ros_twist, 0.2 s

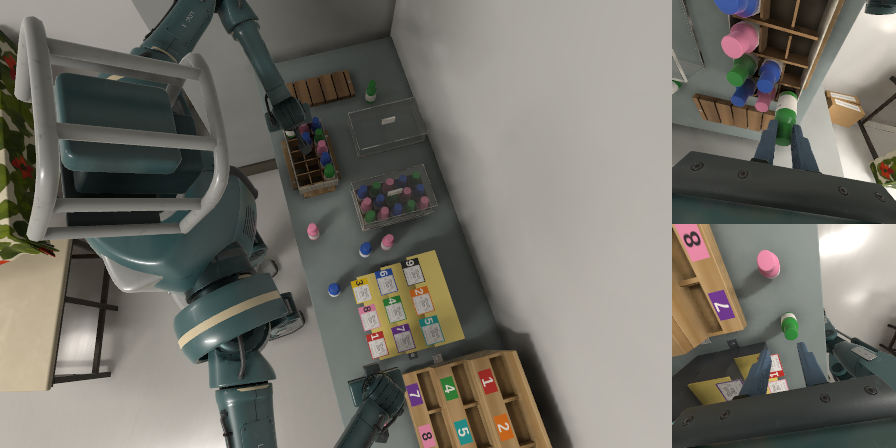R 210 -423 923, 1 8 -100, -98 20 0, 37. L 325 261 929, 10 43 -90, -98 20 -1, 20. Base. Camera 171 -325 1973, 12 25 -96, 89 -46 0

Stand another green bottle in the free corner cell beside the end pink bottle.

right_twist: {linear: {x: -0.050, y: -0.243, z: -0.008}, angular: {x: -0.17, y: 0.04, z: -0.01}}
right_gripper: {position: 0.037}
left_twist: {linear: {x: 0.001, y: 0.002, z: -0.002}, angular: {x: 0.00, y: 0.00, z: 0.00}}
left_gripper: {position: 0.000}
cmd_vel: {linear: {x: 0.000, y: 0.000}, angular: {z: 0.00}}
